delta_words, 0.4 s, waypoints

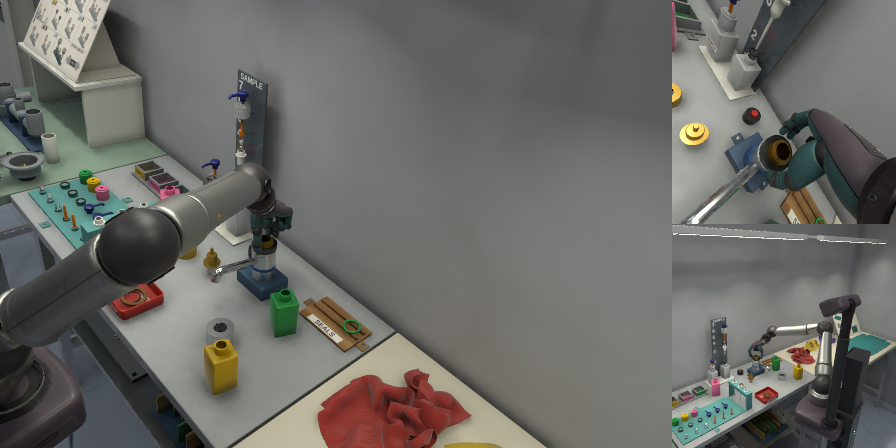R -67 724 990, 4 100 -3, 31 1 95, 60, tips 15 9 124, 24 84 125, 6 84 125, -10 40 65, -22 39 58. Base. Camera 857, 7 55 83, 99 -13 0

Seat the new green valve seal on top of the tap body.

R right 36 up 37 near 24 tipaway 0 close 13t500506500i499497500m500496500r500500500l500500501 B499500501
